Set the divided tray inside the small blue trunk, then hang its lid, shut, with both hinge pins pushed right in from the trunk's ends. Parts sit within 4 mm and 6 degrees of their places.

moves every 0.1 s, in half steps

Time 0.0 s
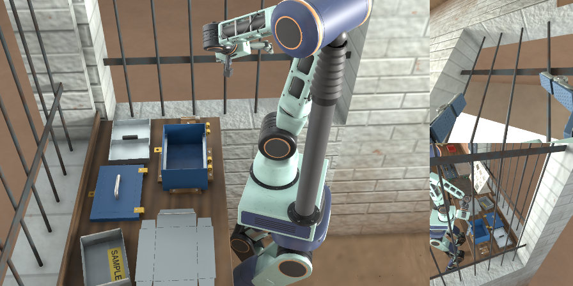C542 R526715597543562566410539521138e560635505

hold
hold
Re510502513
Re517504520
hold
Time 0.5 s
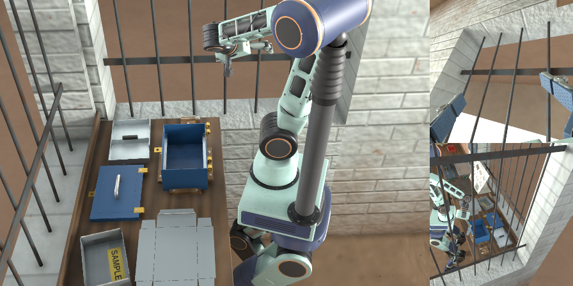C542 R525715597543562566410539521138e562636507

hold
hold
B498499500
B489495500
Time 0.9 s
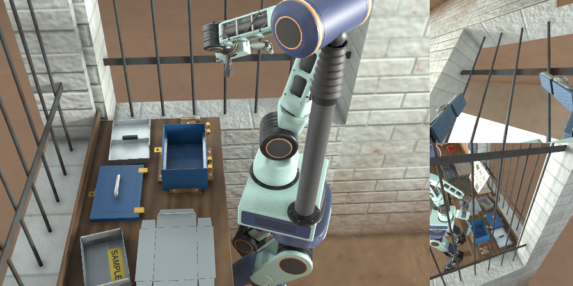C542 R526716597543562565410540521138e563636508

B476488500
B463482500
B454478501
B450476501
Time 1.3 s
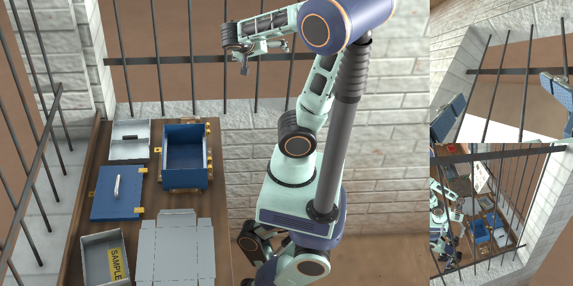C542 R542715599543562565411540521138e579636510

B451477500
B456479500
B464483500
B476489501
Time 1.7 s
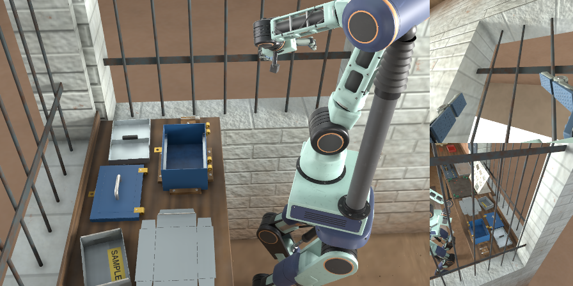C542 R561715602542562566410539520138e600636513

B491495500
hold
hold
hold
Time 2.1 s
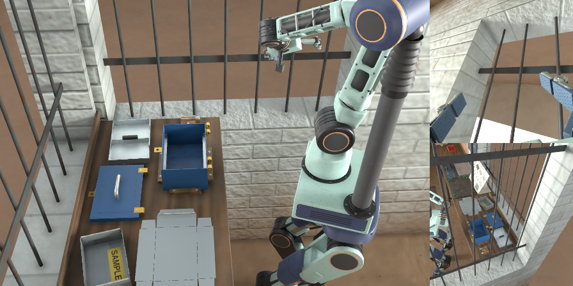C542 R565716603542562566410540520138e603636514

hold
hold
R488502499499502504500
R472506497498504509491
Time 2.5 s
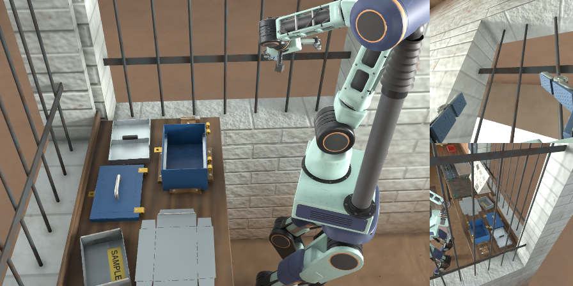C542 R565716603542563565410538521138e602636514

R449514491498508516500
R427520490497510520482
R410528487495514526500
R400532487494516531489
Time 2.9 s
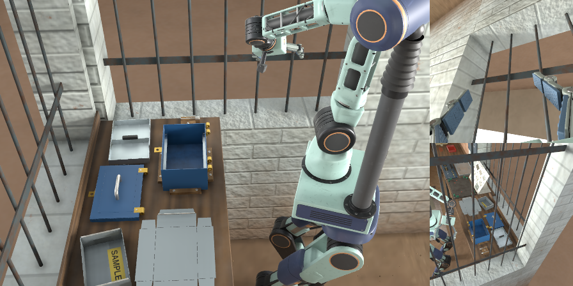C542 R550720601538570561407526528120e590634515

R395534486495518534500
R396536484493518532487
R398536486493518532500
R398536486491518531487
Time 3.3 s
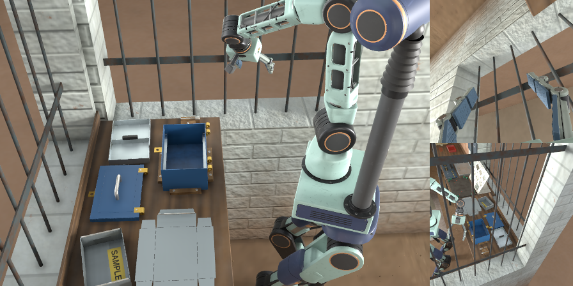C542 R527727598528580553409505541102e572633515

R398538486490520530500
R397540487489522532487
R398540486490522530500
R398538486490520530487
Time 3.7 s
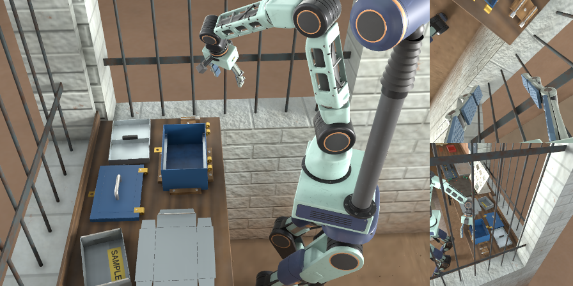C542 R505736595517589542418489556083e555637516

R398538486488520529500
R400540487487522528488
R399542484487524528500e434530511
R401542485485524526488
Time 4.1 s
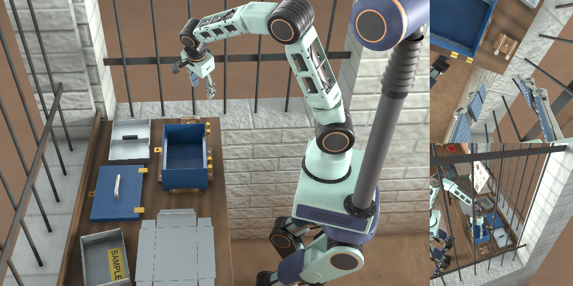C542 R482744592505595532432480571066e540643518

R399542484485524526500
R400542487484524525491
R401544485485524524500
R401544485483524522500
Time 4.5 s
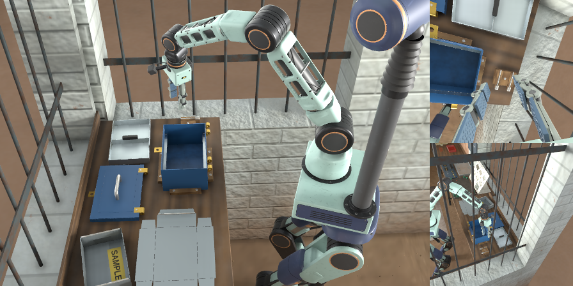C542 R460754588494598521451478584051e527651523

R401546485482524524500
R402546486480524523500
R405548486480524520500
R407552487480524520500
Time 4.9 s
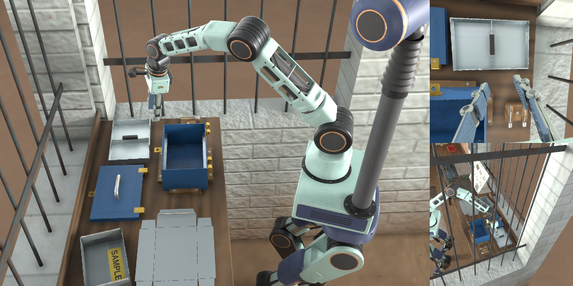C542 R438764585482598509470485594051e516663530

R413552489480524520500e458558529
R424550491481522518500
R442544491485518514500
R459536494487512510500
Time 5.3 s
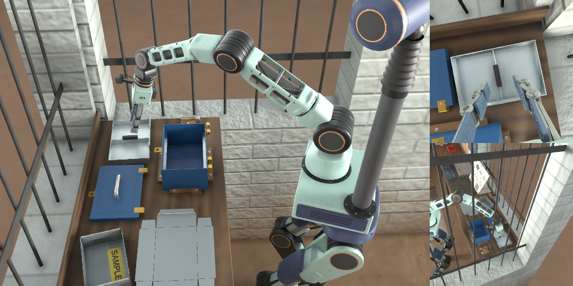C542 R423774583472596501486495599051e508675536

R474524498492508507500
R487514500496504505500
hold
hold
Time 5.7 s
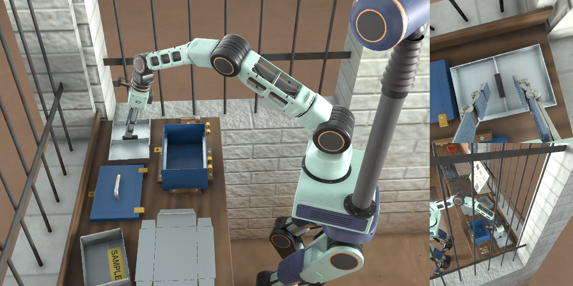C542 R418779583468595497492500600051e506679539

hold
hold
R501508498
R502516494500502500500
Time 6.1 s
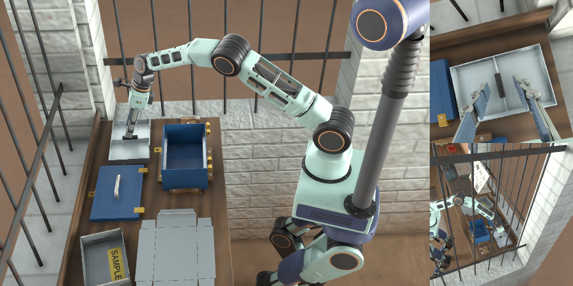C542 R418780583468595497492500600051e506679539

R500524493
R500530493
R499532494
R497530498
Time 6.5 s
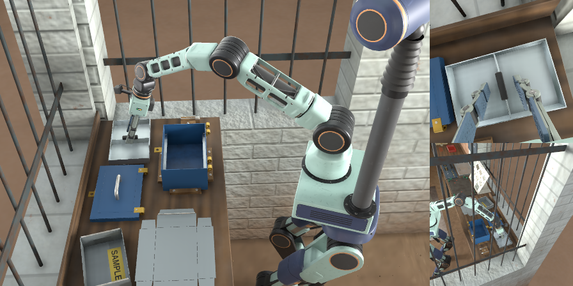C542 R418786581468595498492500600051e505681539

R497522500
R497514500499500502500
hold
hold
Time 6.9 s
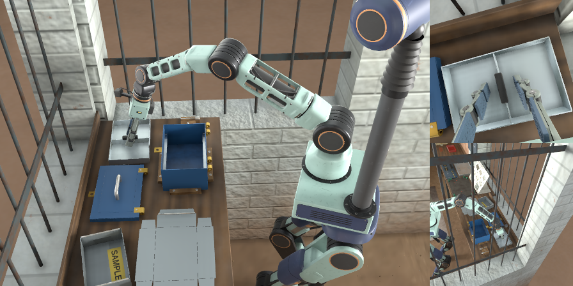C542 R417789581467594497492500600051e504683540

hold
R500500500500500500460
R500500500500500500460
R500500500500500500460
R500500500500500500462
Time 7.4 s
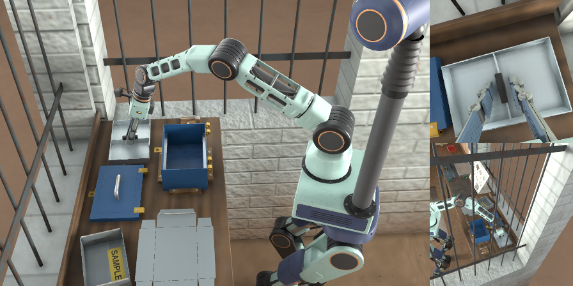C542 R417789581467594497492500600025e505683540

hold
hold
hold
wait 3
R500488500
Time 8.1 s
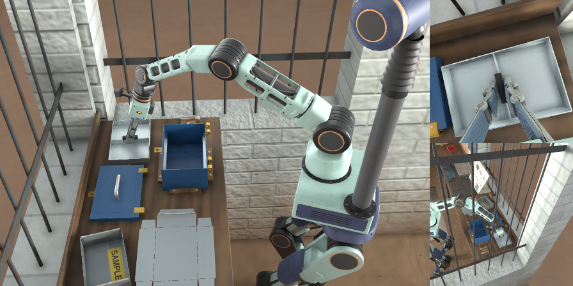C542 R417789581467594497492500600014e505683540

R502474501
R502448501
R504424498
R510408493
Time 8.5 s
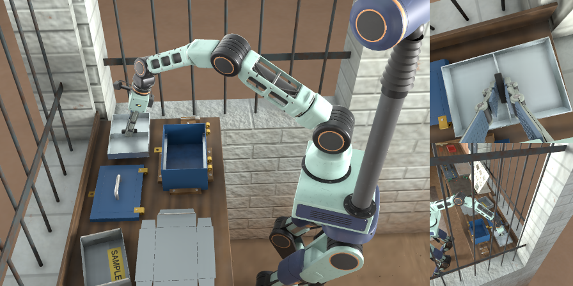C542 R418779581467594497492500600014e507677538

R520404487501502498500
R536408479
R552420471
R567440461e557428461
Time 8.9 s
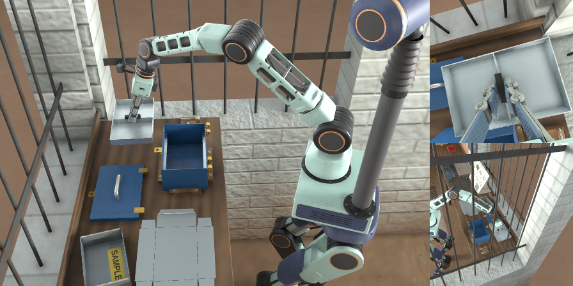C542 R423762578467594498493500600014e516663532

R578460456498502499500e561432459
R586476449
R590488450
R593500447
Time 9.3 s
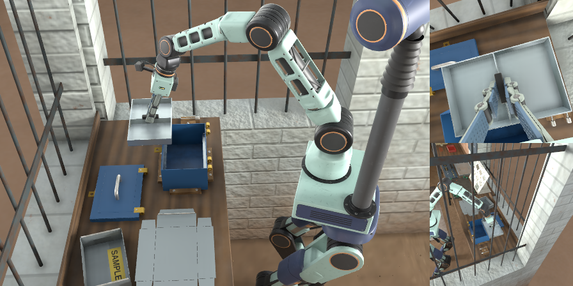C542 R443754566467594498495500600014e531648524

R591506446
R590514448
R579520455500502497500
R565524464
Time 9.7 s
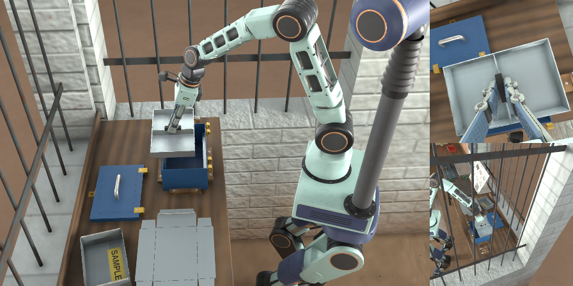C542 R460756556467594498495500600014e546640519

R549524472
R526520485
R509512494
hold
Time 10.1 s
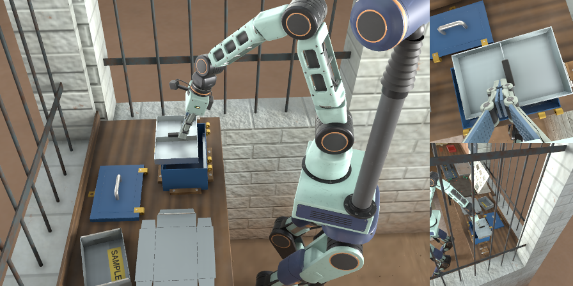C542 R469761551467594498496500600000e550639518

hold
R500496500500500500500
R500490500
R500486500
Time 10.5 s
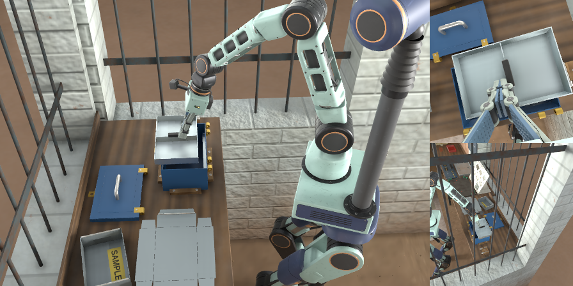C542 R469760551468595498496500600000e550638518

R499484502500500500510
R495486504
R492488507500500497528
R487496510
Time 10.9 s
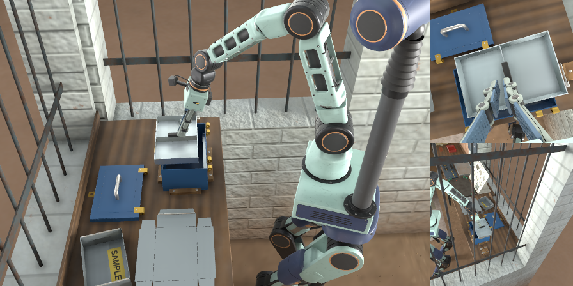C542 R469757552468595498496500600011e551638518

R483504512501498496528
R482506514501498496500
R485506514501500496516
R490504510500500497500
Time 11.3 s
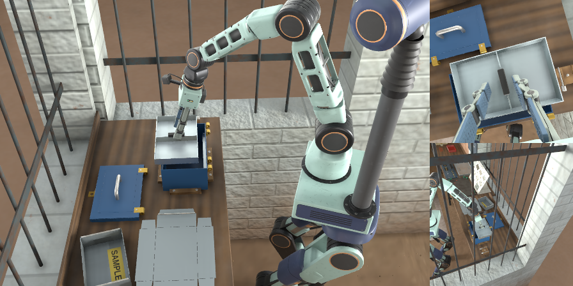C542 R465757555471596498495500600047e545640519

R492502507
hold
R499500502
hold
hold
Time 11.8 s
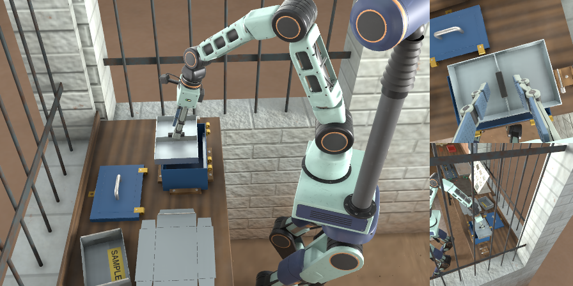C542 R464758556472596498495500600051e544641519

R498506499
R498514499
R497522500
R497526500
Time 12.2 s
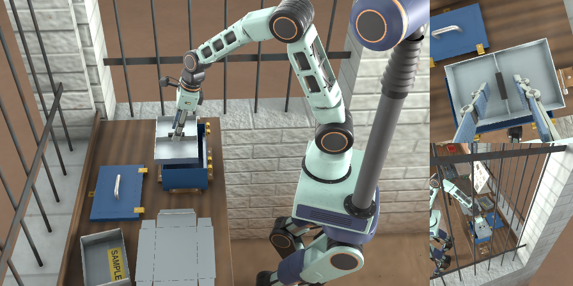C542 R463761556472596498495500600051e542642520

R497522500
R498514499
R498506499
hold
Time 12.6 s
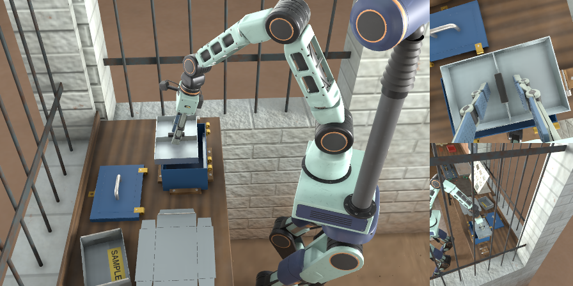C542 R463764556472596498495500600051e540643520

R500500500
R500500500500500500460
R500500500500500500460
R500500500500500500460
R500500500500500500462
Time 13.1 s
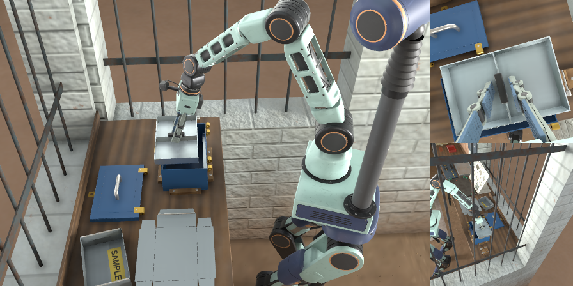C542 R463764556472596498495500600025e540643520

hold
hold
hold
hold
R504494498
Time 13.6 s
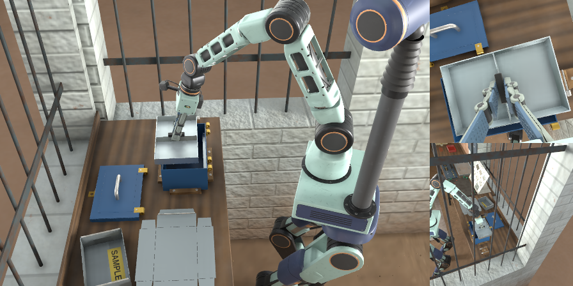C542 R463764556472596498495500600014e540643520

R506490495
R513486490
R519486484500502500500
R523486482
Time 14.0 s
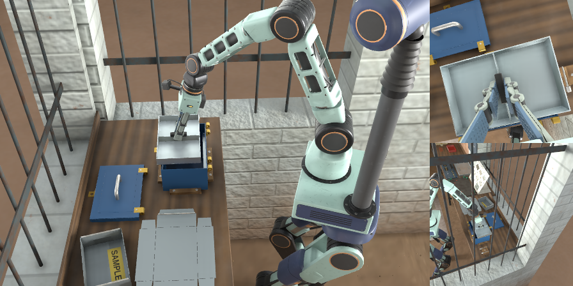C542 R465762554472596498495500600014e544641519

R525492484
R517500488
R509504492
R502504497
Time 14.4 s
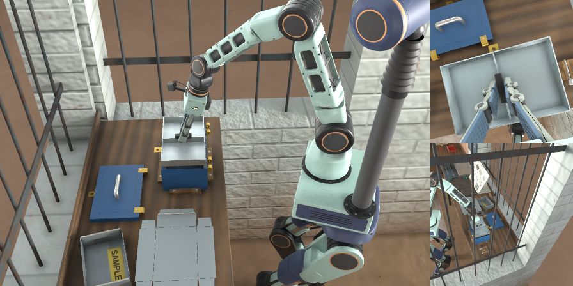C542 R469762551472596498496500600014e547639518

hold
hold
hold
hold
R502502501
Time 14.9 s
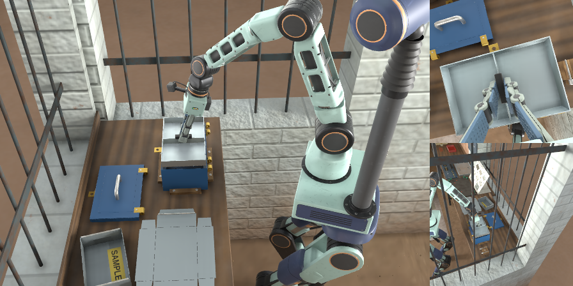C542 R469762551472596498496500600014e547639518

R503506500
R501508498
R500508500
R500508500
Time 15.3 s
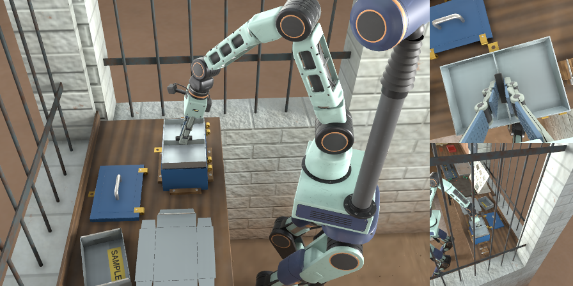C542 R469764551472596498496500600014e546640518

R500510500
R500510500
R500510500
R501508498
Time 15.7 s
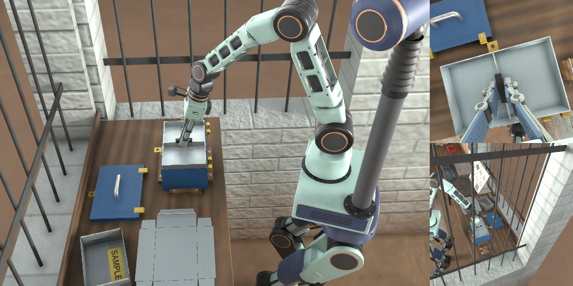C542 R469766551472596498496500600014e545640519

R501508498
R502510501
R500510503
R500510500
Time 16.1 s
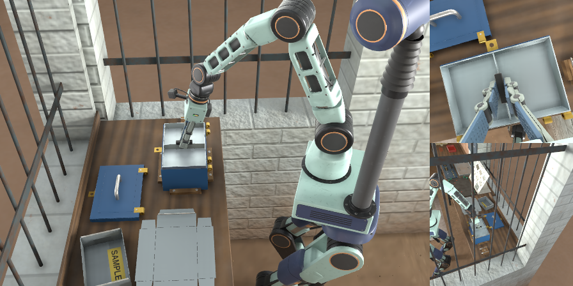C542 R469769551472596498496500600014e543641520

R501508498
R501508498
R500508500
R500510500
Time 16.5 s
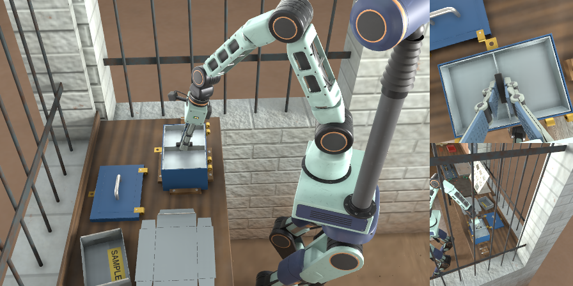C542 R469771551472596498496500600014e542642520

R500510500
R500510500
R500508500
R500508500
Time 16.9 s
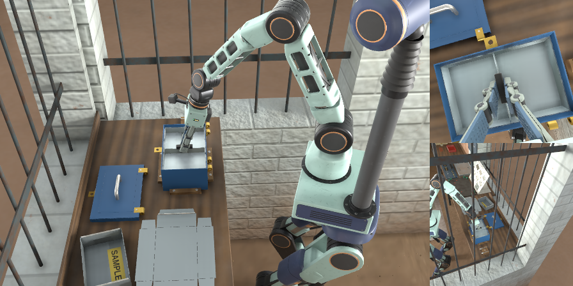C542 R469773551472596498496500600014e541643521

R500506500
hold
hold
R500502500500500500516
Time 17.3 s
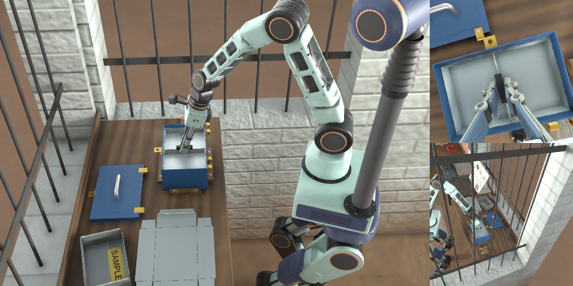C542 R469774551472596498496500600014e540643521

hold
hold
hold
R501498498500500500507
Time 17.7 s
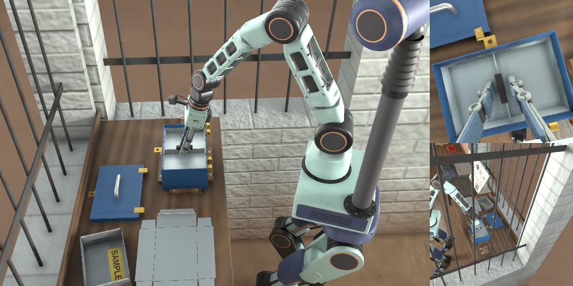C542 R469774551472596498496500600032e540643521

R498492496
R494484495502496501507
R486474489504490501500
R479470484506484499500
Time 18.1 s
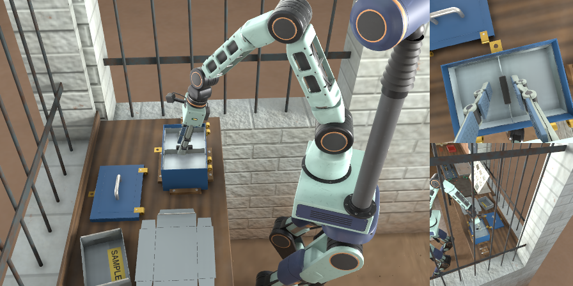C542 R468771549471596499492499600042e542642520

R471470478508478499500
R462474477510472500500
R460480473510468500500
R458484473512466501503
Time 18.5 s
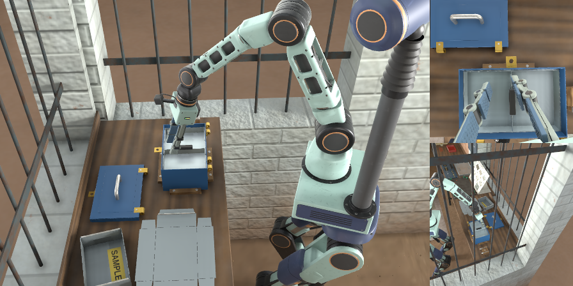C542 R461765544472596500472492596042e541642517

R459488471512466501500
R459492471512466501500
R456494472512466501500
R456494472512466501500
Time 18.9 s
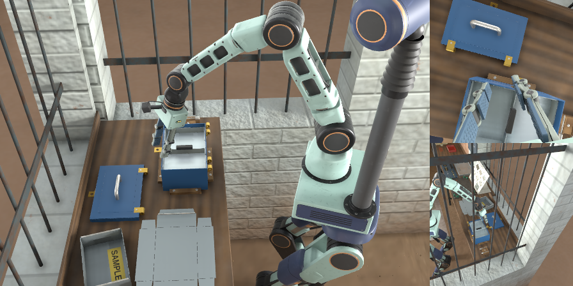C542 R450763538471596501446483582045e537644515

R456496472512466501500
R458498473512468501500e476514485
R458502473513468500500
R456502472513466500500
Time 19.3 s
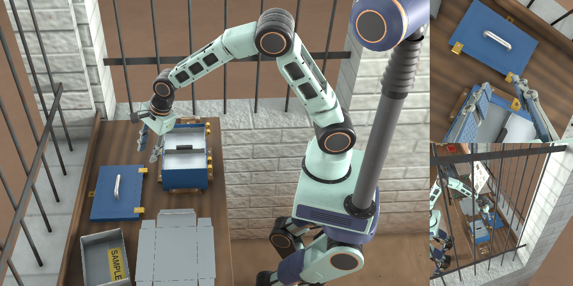C542 R441763531471596503427476564045e532647512

R458504473512466501500
R458504473512466501500
R458506473513468500500
R456510475513466500500
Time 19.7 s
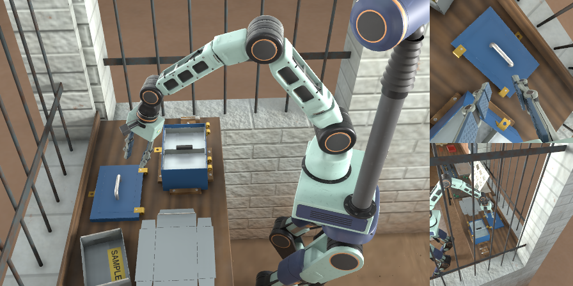C542 R431764526471595505413471541045e526651511

R458514473511466498500
R460516477510468500500
R460520477512468501500
R463524479513468500500
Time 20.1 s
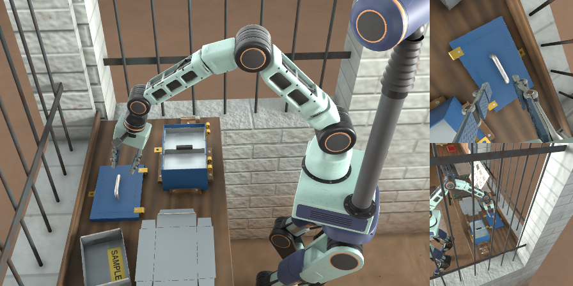C542 R423767521470595505406470519045e519657510

R470526483510470500500
R478524489507476500500
R486518495507484500500
R492512497504490501500
